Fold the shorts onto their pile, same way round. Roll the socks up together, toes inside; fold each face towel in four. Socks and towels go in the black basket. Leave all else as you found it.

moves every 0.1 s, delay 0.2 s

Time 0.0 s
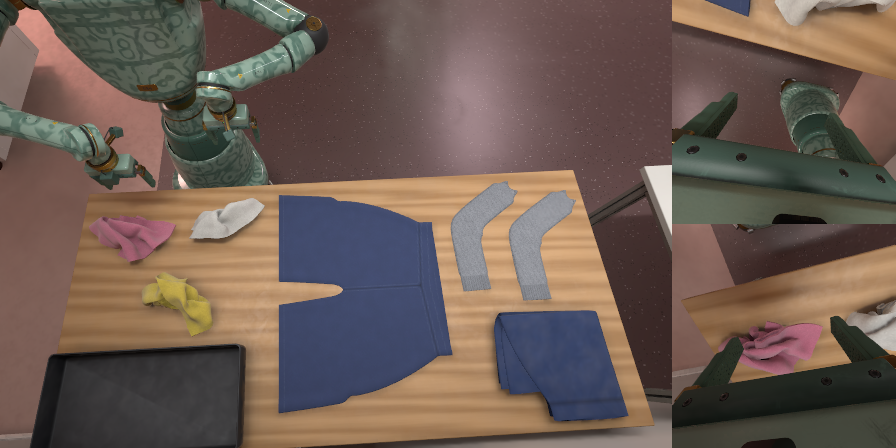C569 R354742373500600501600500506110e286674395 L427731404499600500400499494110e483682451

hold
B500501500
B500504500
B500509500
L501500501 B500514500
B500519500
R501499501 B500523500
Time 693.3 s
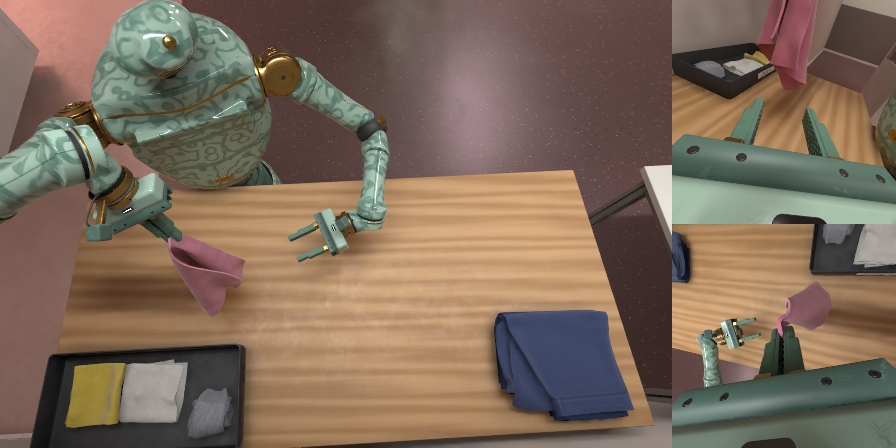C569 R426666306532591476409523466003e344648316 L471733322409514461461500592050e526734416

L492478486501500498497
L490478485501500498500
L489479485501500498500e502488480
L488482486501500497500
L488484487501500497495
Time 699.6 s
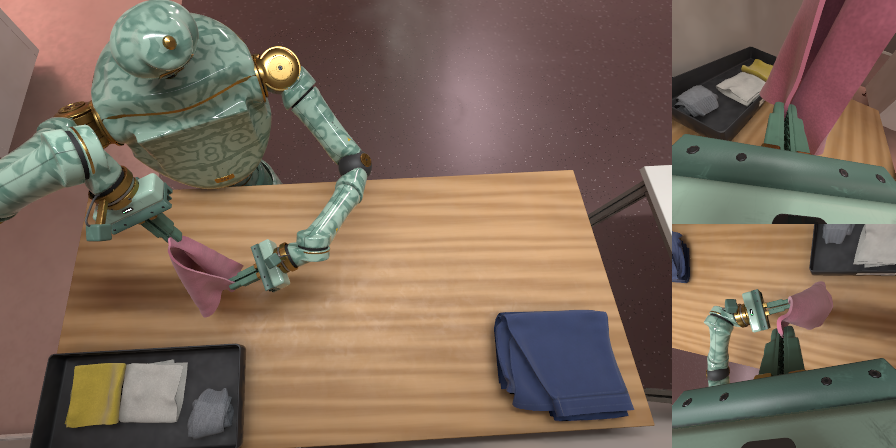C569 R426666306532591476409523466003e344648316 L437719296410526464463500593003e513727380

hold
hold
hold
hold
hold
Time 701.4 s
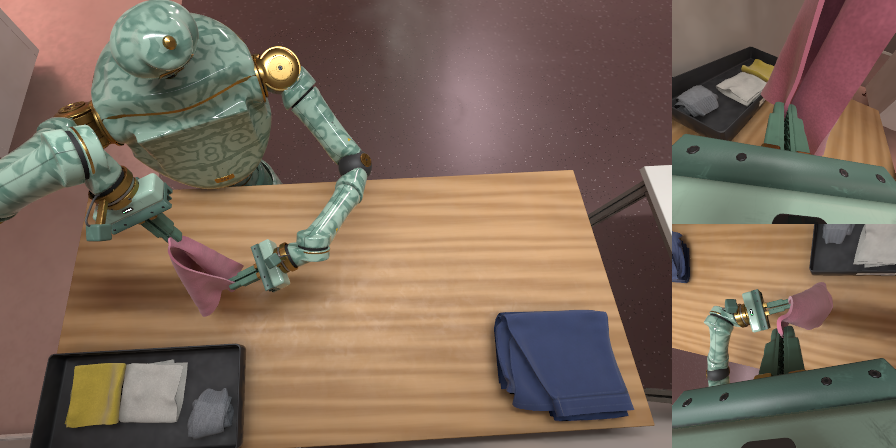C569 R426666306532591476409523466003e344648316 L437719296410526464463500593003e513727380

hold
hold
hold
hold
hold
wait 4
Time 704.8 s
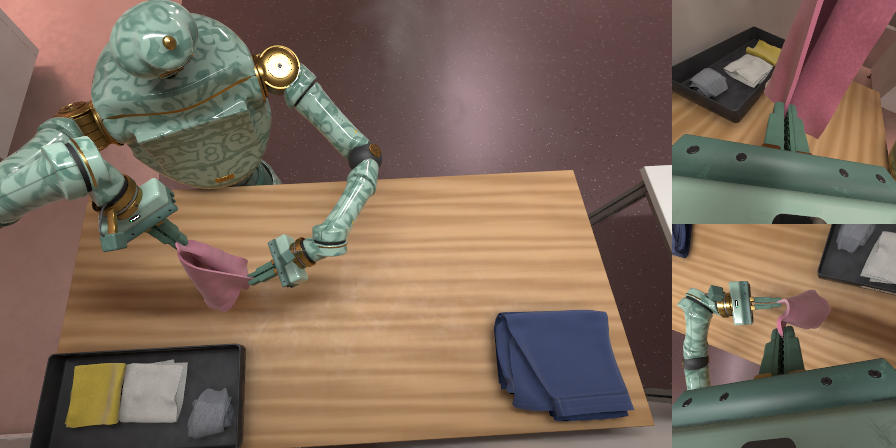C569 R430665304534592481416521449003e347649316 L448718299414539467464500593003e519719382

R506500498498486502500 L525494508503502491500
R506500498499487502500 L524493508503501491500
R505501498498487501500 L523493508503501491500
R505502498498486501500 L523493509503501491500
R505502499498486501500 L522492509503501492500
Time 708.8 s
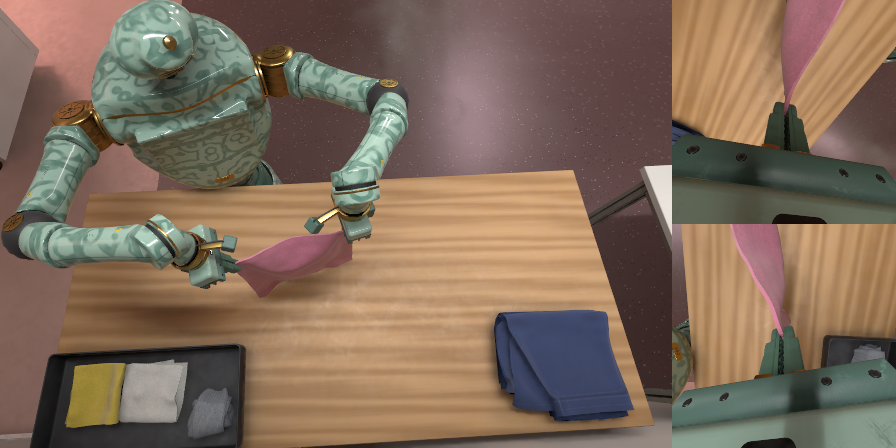C569 R446700302534594506531495405003e357667309 L505697322497600499469500595003e528669387

hold
hold
hold
hold
hold
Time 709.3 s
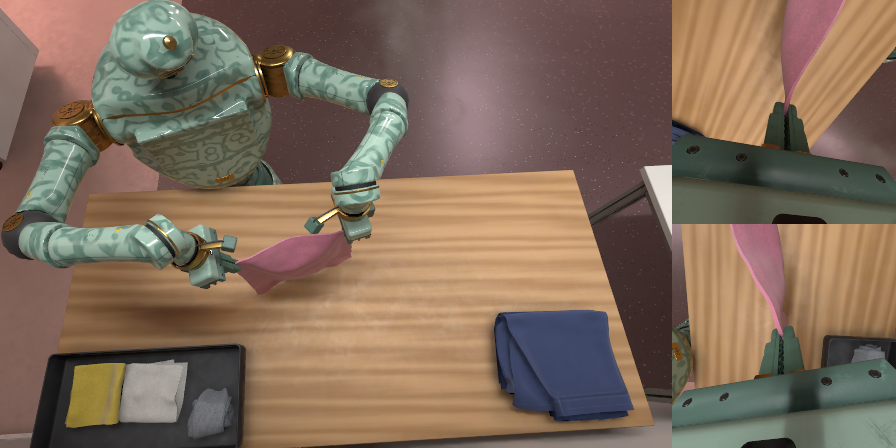C569 R446700302534594506531495405003e357667309 L505697322497600499469500595003e528669387

hold
hold
hold
R499504501 L500505501499500499500
R499510501499500500500 L501510502497500497500
R498515502498500499500e496514496 L502515504496500496500
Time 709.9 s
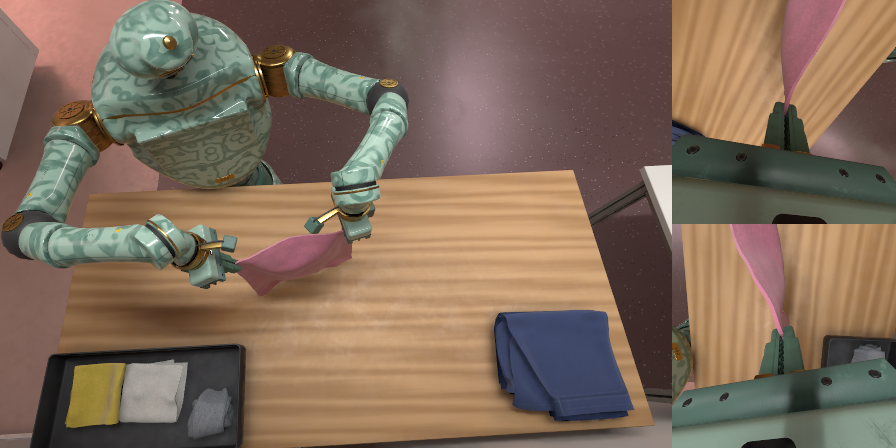C569 R446700302534594506531495405003e357667309 L505697322497600499469500595003e528669387

R496517504498500499500e493515496 L501517507496500496500
R495517510498500499500 L498517511496500497500
R494515515497500499500 L495514515497500498500
R494511518 L494511519497500499500
R494509520498499500500 L494508520
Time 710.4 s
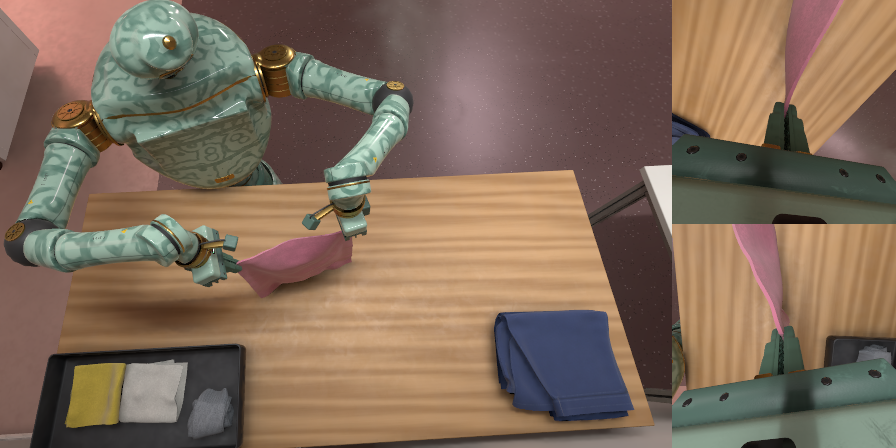C569 R444709305535593503531492405003e355673307 L505706325503600492469509595003e532675391

R494506520498499500500 L494506520498500500500
R493505521498500499500 L493505520
R493505521498500499500 L493505520499500500500
R493505521 L493505521
R493505521 L493505521
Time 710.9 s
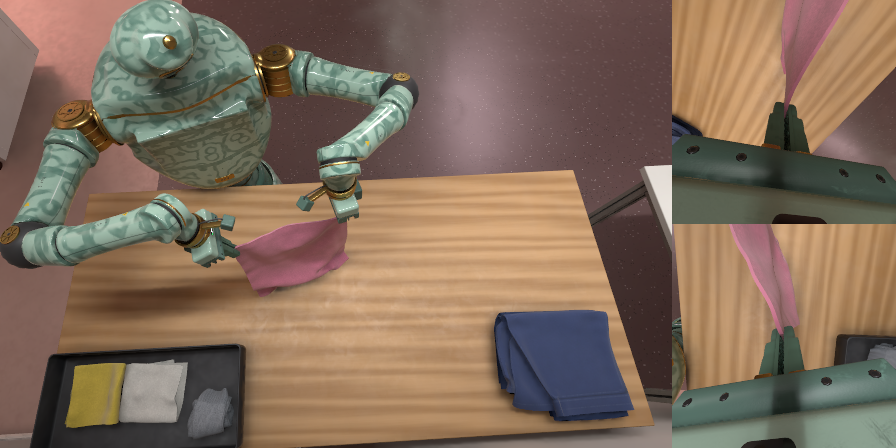C569 R441713316537593499530487406003e350675306 L502710335504599488469513594003e536678400

R494506521 L493505521501500500500
R494507521 L493506521502500500500
R493507521 L493507521503500501500
R493508520 L493508520503500501500
R494509519502499501500 L494510519504500501500
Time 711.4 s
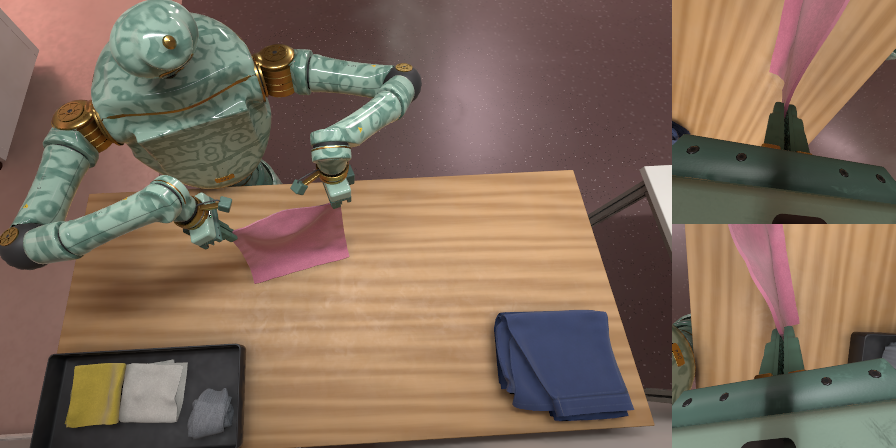C569 R438716325537593499531487406003e349677306 L499713345504599488469513594003e539679408

R494511518503499501500 L494512518505500502500
R495514517504500501500 L494513517505500502500
R495515517504500501500 L494515517505500502500
R494516517504500501500 L495516516506500502500
R494516516504500501500 L495516516506500502500
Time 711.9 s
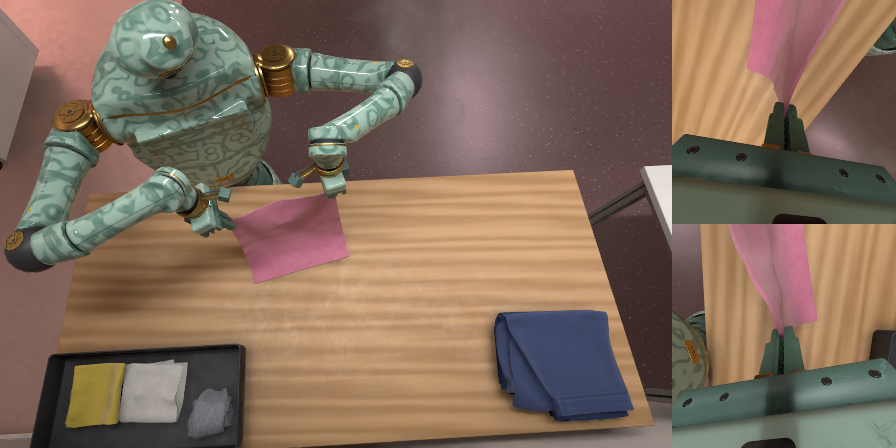C569 R434723336535594503531491405003e349680306 L495720356501600496469504595003e540680413

R495517516504499502500 L494516516506500502500
R495517515505499502500 L495516515505500501500
R495517515505500502500 L496517515505500501500
R495517515505500501500 L495517515505500502500
R496517515505500501500 L495517514505500502500
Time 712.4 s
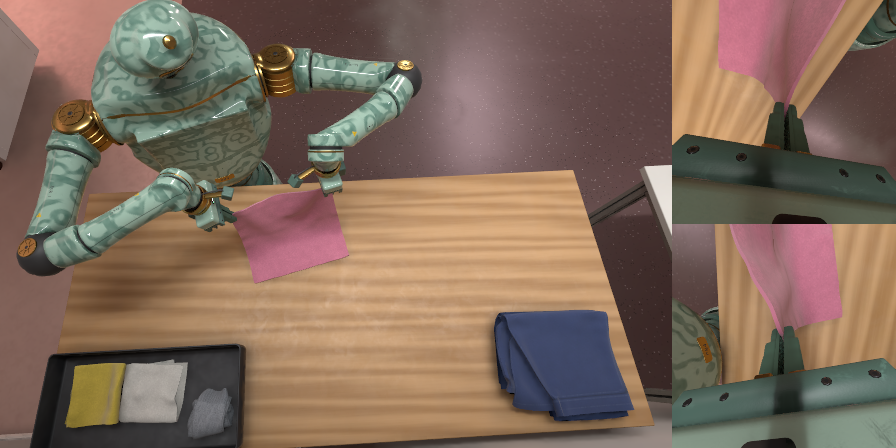C569 R432732344532594510531500405003e349687305 L493729364498600506469494595003e541684415

R495517514506500502500 L495517514505500502500
R495517514506500502500 L495517514506500502500
R495518514506500502500 L496517514506500502500
R495518514506500502500 L496518514506500502500
R496517513506499502500 L496518514506500502500
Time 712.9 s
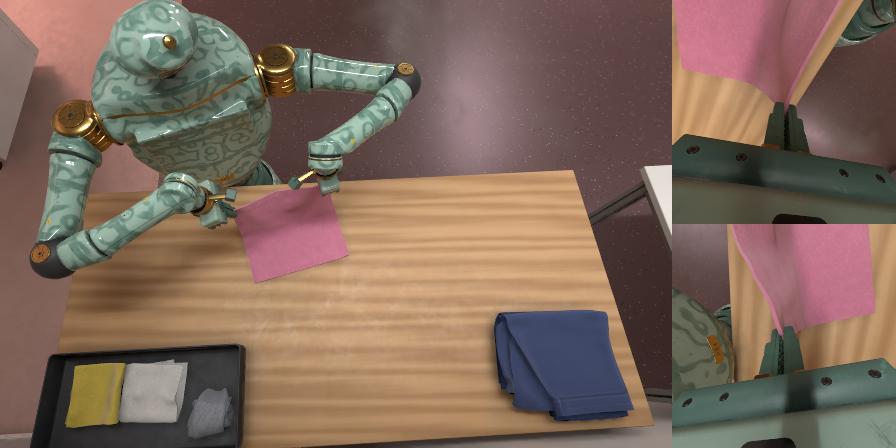C569 R429741352530594519531510405003e350695306 L490738372495599516469483594003e541688418

R496516512506499501500 L495517513505500502500
R497513510505500501500 L496513510504500501500
R497509508503500501500 L498509507503500501500
R499504504 L499504503502500500500
R499502502501500500500
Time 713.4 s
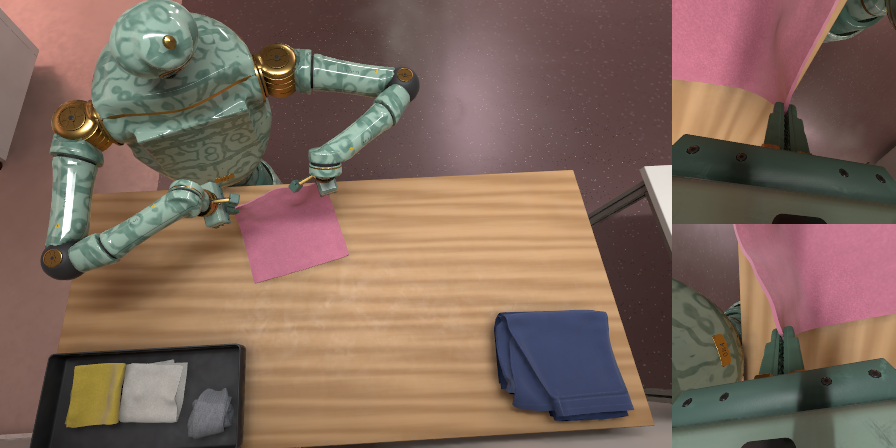C569 R427750358527592529531520407003e349703307 L488747378492596525470474592003e541692419

hold
hold
L500500501
hold
R500499500
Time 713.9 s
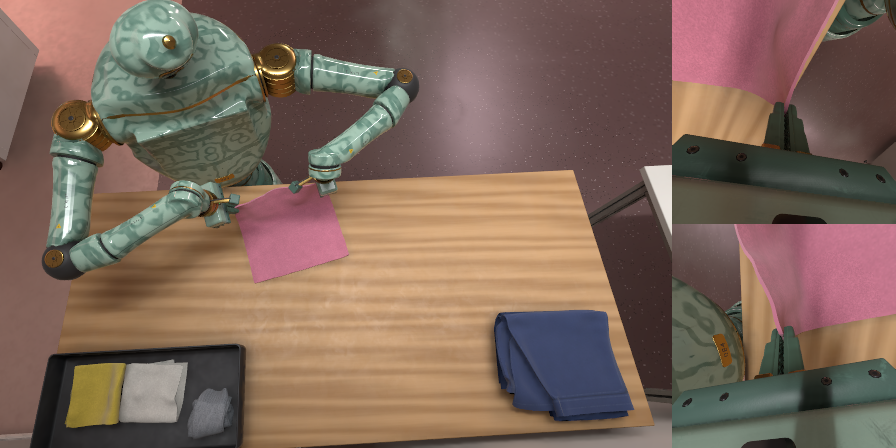C569 R427751359527592529531521407003e349705307 L488748378492596526470472591003e541692418

hold
R500499500 L500499499
R501498497501500501500 L501497496501500501500
R503496492503500501500 L503495492502500501500
R505494487505500502500 L505494487504500501500
R505494484506500502500 L506494483505500502500
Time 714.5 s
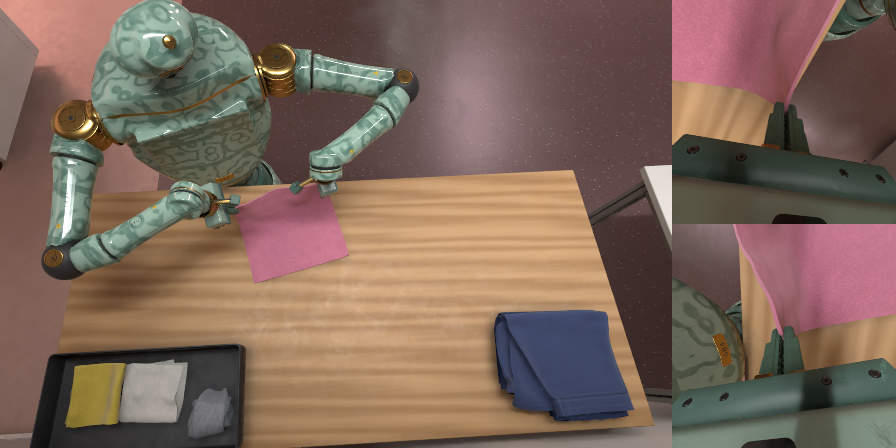C569 R427750358526592530531522407003e349704307 L488747377491596527470471591003e541692418

R506495482506500502500 L506494482505500502500
R506496483506500502500 L506495482504500501500
R505497483506500502500 L506497483504500501500
R505498483506500502500 L507498482505500502500
R506499483506500502500 L507499482505500502500
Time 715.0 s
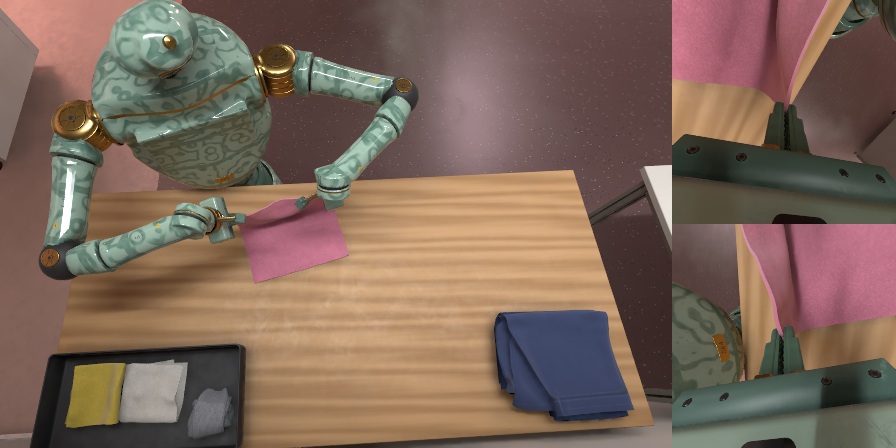C569 R430748349523589540530533410003e348703307 L492745368489593535471463588003e540691410

R506500483506500502500 L506501482504500501500
R506502482506501502500 L506503482504500501500
R505504482506501502500 L506504482504500501500
R505506482506500502500 L507506482504500501500
R505507483506500502500 L506508482504500501500
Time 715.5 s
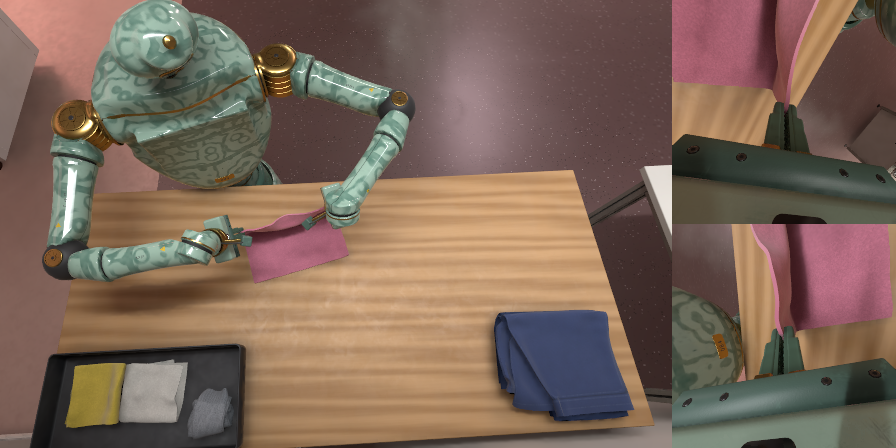C569 R433748340520585549528543414003e350703307 L495745359486589543472455585003e537691400

R506507484506500502500 L506508483504500501500
R505507485505500502500 L506508484503500501500
R505508486505500501500 L506510485503500501500
R504510486505500501500 L505511486503500501500
R503512486504500502500 L504512486503501501500
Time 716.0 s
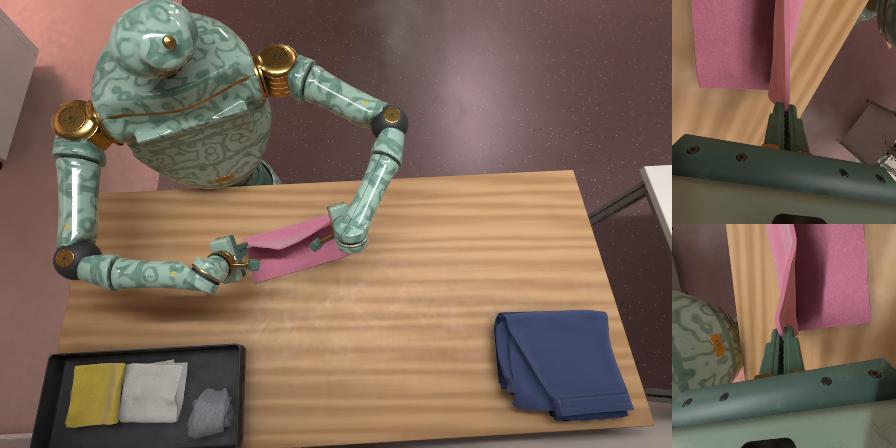C569 R437752330517579559526554420003e355704307 L499750349484585550473447581003e532693390

R503512487504500502500 L504513486503500501500
R504513488504500501500 L505515487503500501500
R504514489503500501500 L505516488503500501500
R503514490503500501500 L504516489502500500500
R503514491502500501500 L503516490501500500500
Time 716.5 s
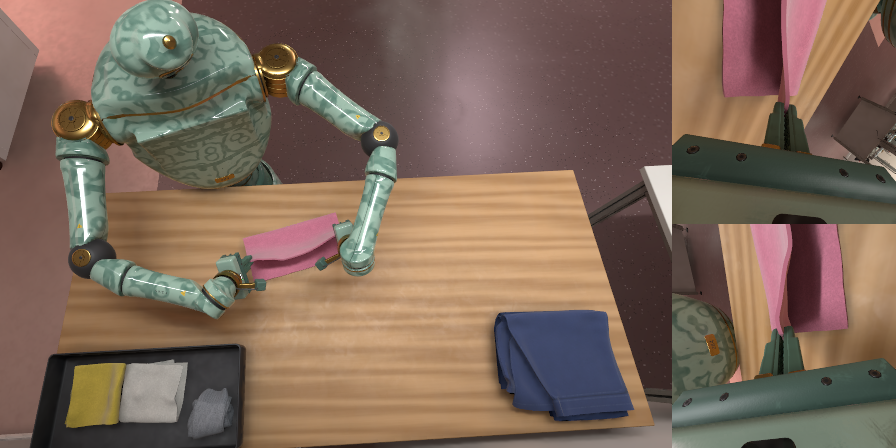C569 R439758323515574565525561425003e362706309 L502757341481581556475441577003e526697381

R502514492502500501500 L503517491501500500500
R502514493 L503517492501500500500
R501512494 L502514494
R501508496 L501510496
hold
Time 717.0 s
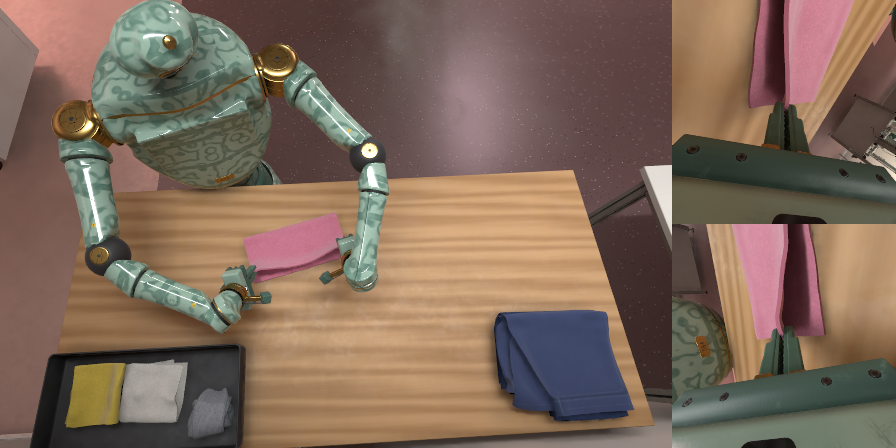C569 R441766318514572568524564427003e369709311 L503766336481579559475438575003e519703374

L500501500500500500500
hold
R500500501501500501500
hold
hold
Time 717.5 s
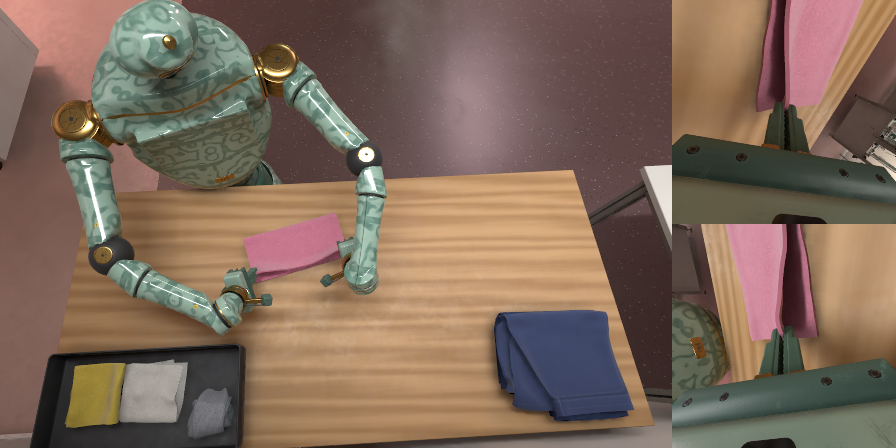C569 R441768317514572568524564427003e370710311 L504768335481579559475438575003e517705373

R499499500
L499500500
R500502499 L500502499
R501505498 L501505498
R501506497 L501506497
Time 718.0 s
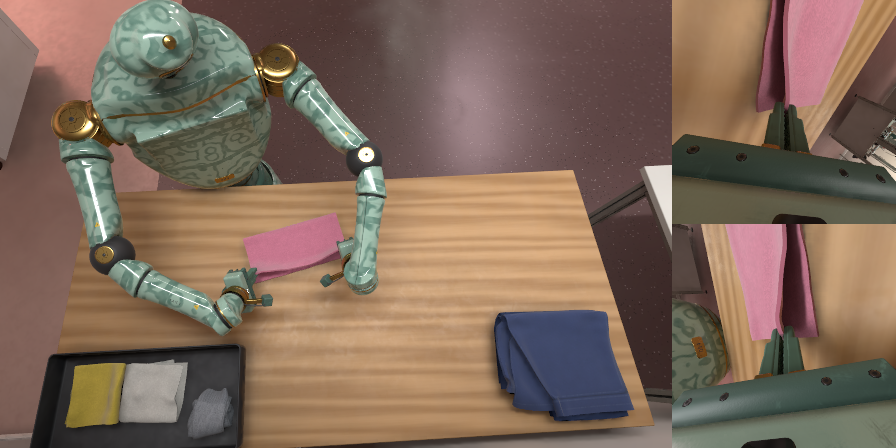C569 R441768317513572568524564427003e371710311 L503768335481579558475438575003e517705373

R501505497 L501506497
R501505498 L501506497
R501505498 L500506498
R500503498 L500503499
hold
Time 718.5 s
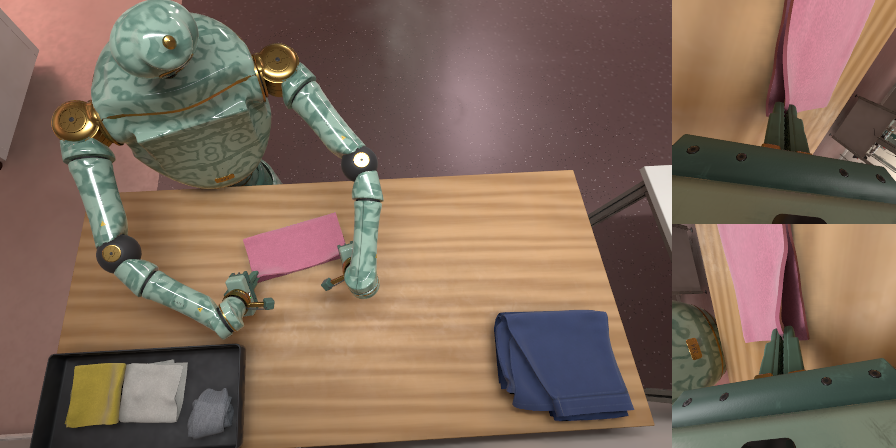C569 R441771316513572568524565427003e373711313 L504772333481579559476438575003e514707371

L500499500
R500500501
R500500501500500500510 L500499500500500500509
R500499501500500500509
R499497500500500500503 L500498500500500500505
L500497500
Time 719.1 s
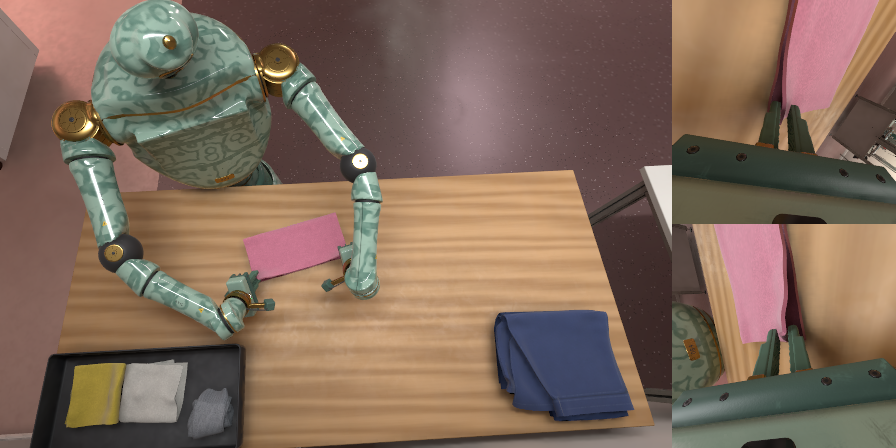C569 R442772315513572568524564427013e374711313 L504772333481579559475438575012e514708370

R500498499 L500497499
R501497497 L501497497
R502495494 L501495494
R503492491 L503493491
R504490488 L504490489
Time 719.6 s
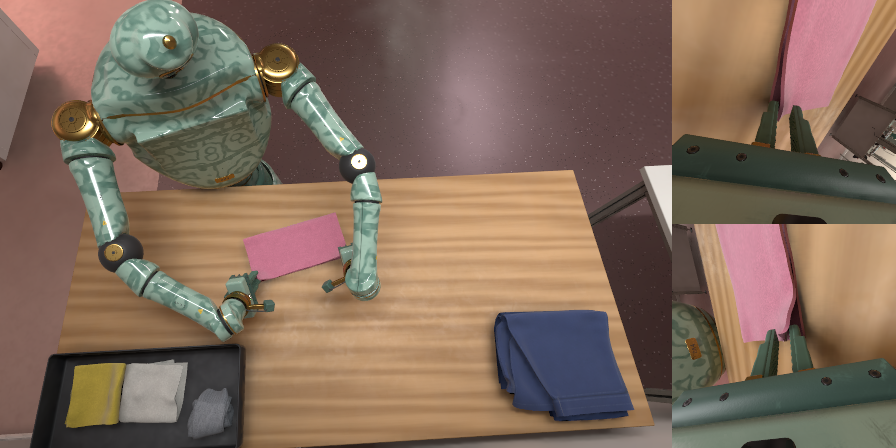C569 R442770314513572568524564427016e375711313 L505771331481579559475438575016e513707370

R504488487 L503488490
R504487488 L502487493
R502491493 L501491497
hold
hold
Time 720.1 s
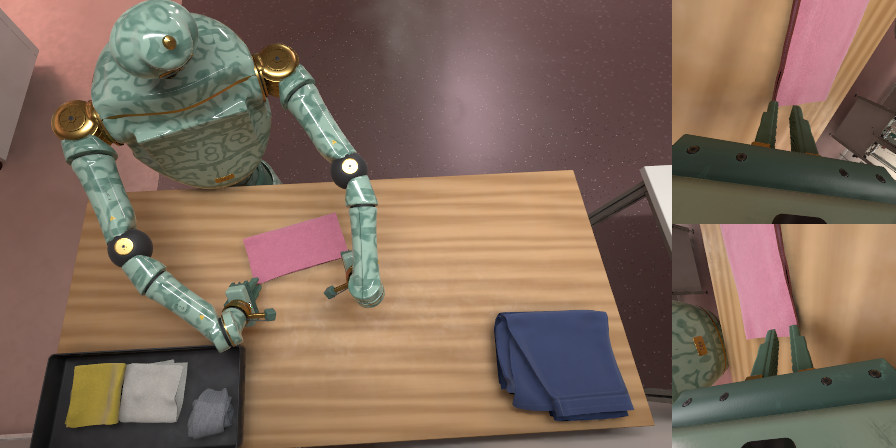C569 R444765308514572568524564427016e382707315 L506766327480579559475438575016e508704365

hold
hold
R502499503499504501500 L501498503497500499500
R503498506497507502504 L502497506493500499503
R505496510495510503500 L502495509489499499500
R506494512494513503500 L502493511487498498503
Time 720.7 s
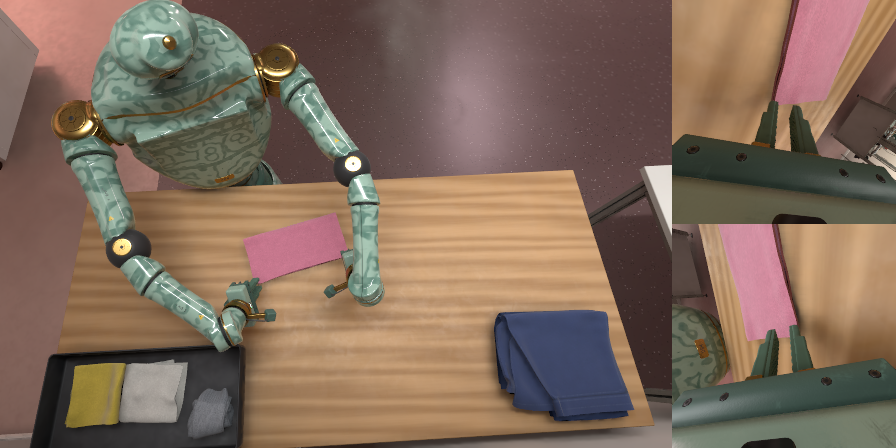C569 R444765308514572567522564426016e381706314 L506765327481580557475440576016e510704366

R507494512494514503500 L503492511486498498500
R507494511494514503504 L503492511486498498500
R507495511494514504500 L503493510486498499500
R507496511494514504500 L503493510486498499504
R507496511495514503500 L503492508486498498500
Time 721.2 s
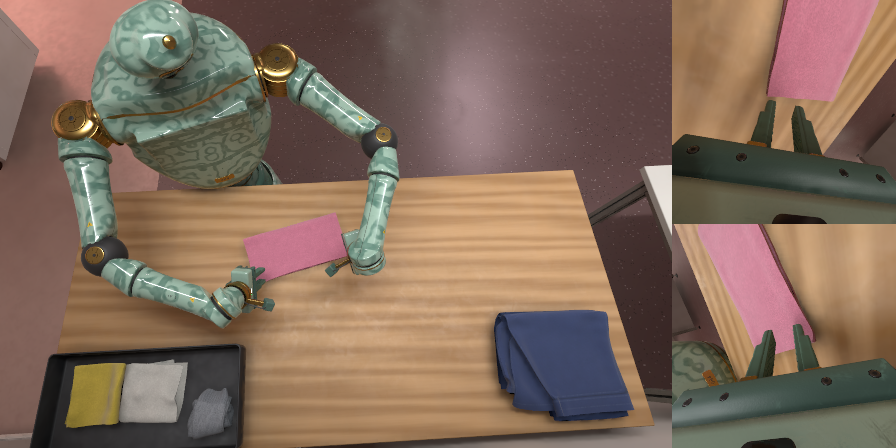C569 R448762314524581554498556417024e368706310 L508762332484593534471462588022e527702383

R506497510495514503505 L503492507486499498500
R506498510494514504500 L502492505486499498500
R507498510494514504500 L502492505486498498504
R507498509494514503500 L503492503486498499500
R506499509494513503504 L502492501487498501500
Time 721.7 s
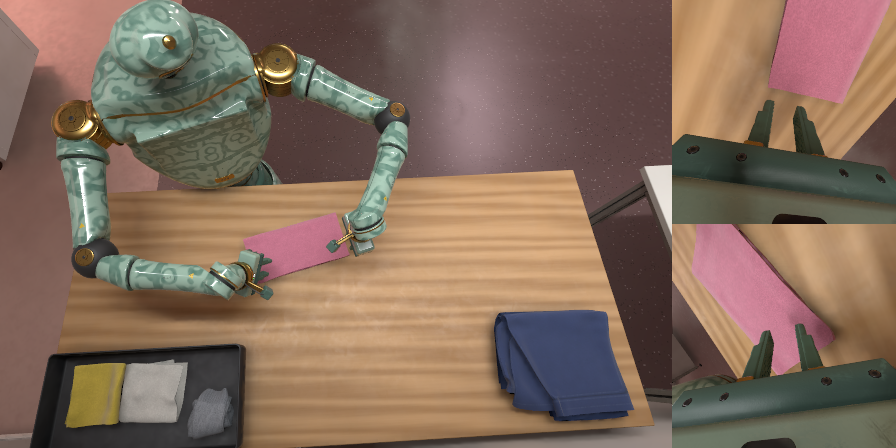C569 R451761319529588537472545415029e364706309 L509758336486599508467488594030e536702401

R506500509495512504500 L500491500488497505500
R507500509495512504500 L499491500490497510500
R507500509495511503500 L500491500491497512500
R506501509495511503504 L500491500490496512500
R506501508495511503500 L499491500490496512500
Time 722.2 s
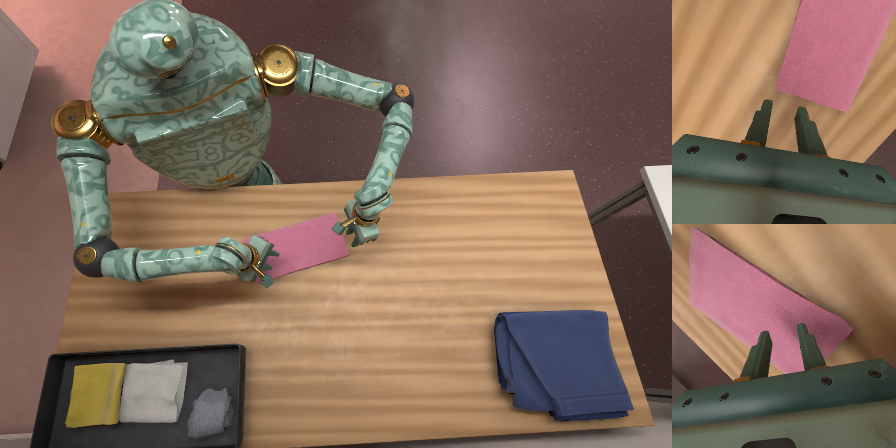C569 R455761324530593521450534420033e366704309 L510753336478596485463506593030e539702414

R507500508495511503500 L499490500490497512500
R507501509496511503500 L499490499491497512500
R506501509495512503504 L499490499491496513500
R506501508495511503500 L499490499490496512500
R506501508495511504500 L499489499490496512500
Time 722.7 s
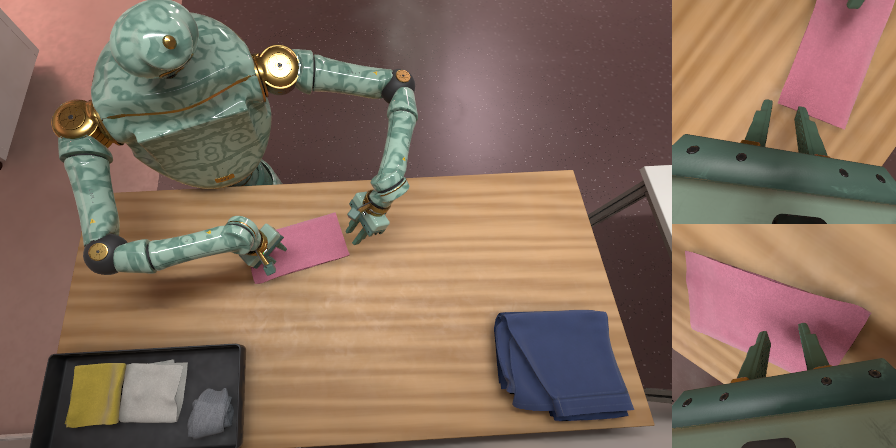C569 R459762328528596506433524430041e372703310 L510748336459585467454512588030e540701425

R507502508495511504500 L499489499490497512500
R507502507495511503504 L500490499490497512500
R506503507495511503500 L500490499490496512500
R506503507495512503500 L500489499491496512500
R507503507495511503500 L500489499491497512500
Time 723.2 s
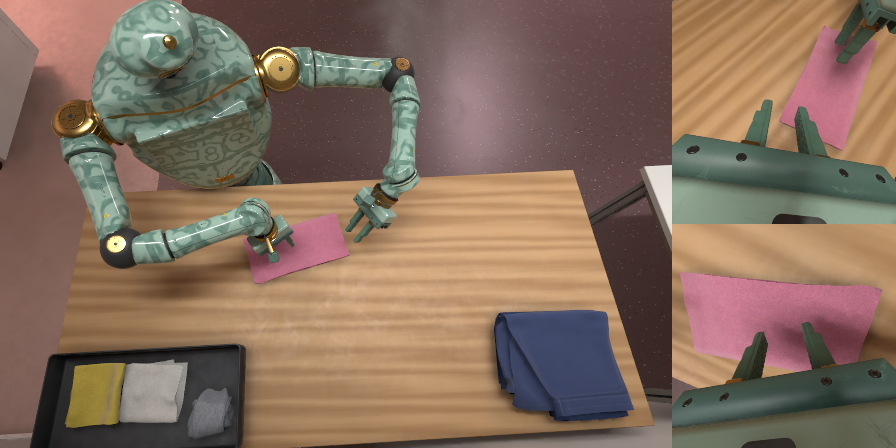C569 R462763332521597492418513444045e381701313 L509743335445567450445516582030e540699434

R507504507495511503505 L499489499490497512500
R507504507495511503500 L499489499490496512500
R506504507495511503500 L500490499491496511500
R505503505496508503500 L500492499493498509500
R504502503497506502500 L500494499495499507500e498508505
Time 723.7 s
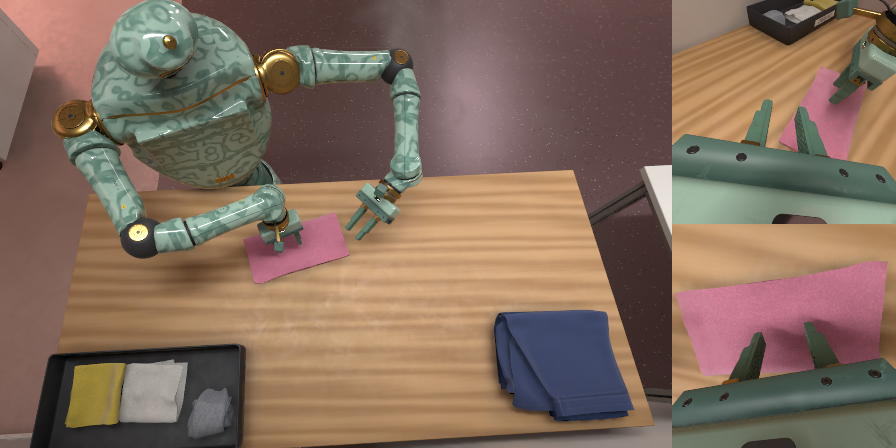C569 R466765335513597481409504460050e392699319 L509738334437546438437517576030e540698440

R501501502 L499496500497499504500
hold
L499499500
hold
hold
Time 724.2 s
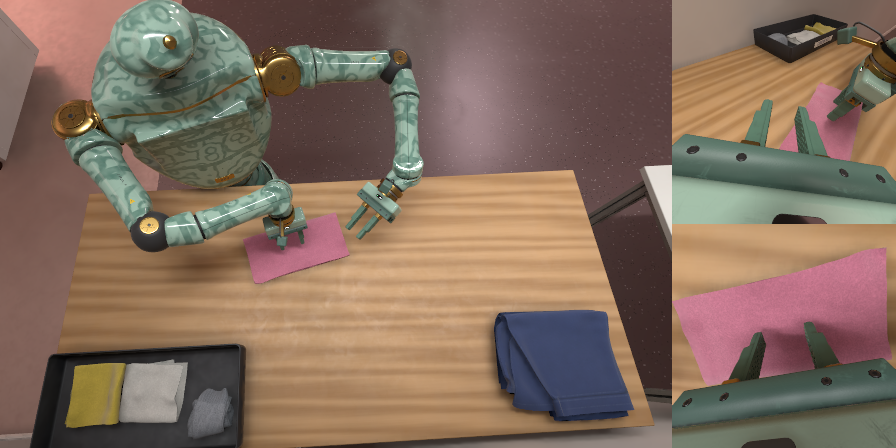C569 R467766337508597475405500468050e397699322 L510735334435534432433516573030e539700442

hold
R500503500
R501506500
R501510500
R500512500
R500513500
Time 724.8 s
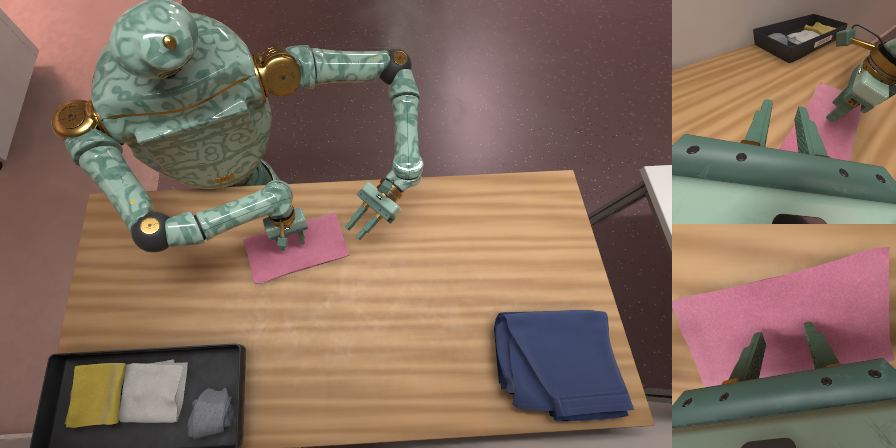C569 R467768337508597475405500468050e397700322 L510736334435534432433516573030e539700442

R500512501
R500510501
R500507500
hold
hold
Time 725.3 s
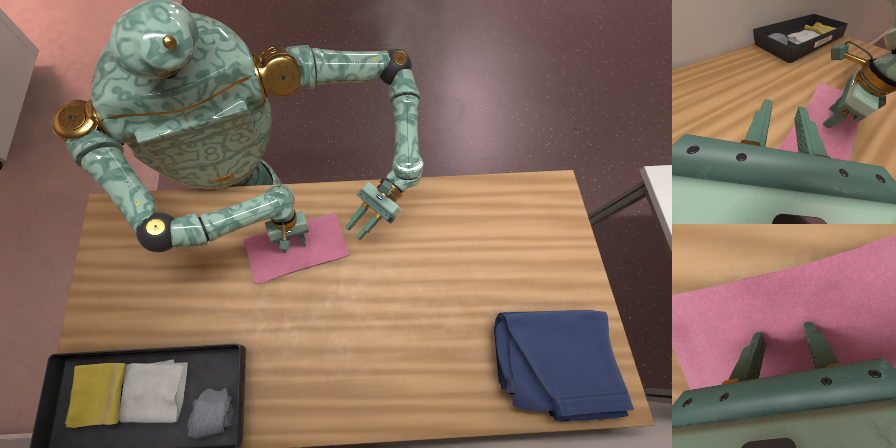C569 R468774337508597475405500468050e398704324 L510736334435534432433516573030e539700442

hold
R499501500500500500492
hold
hold
R500501500500500500503
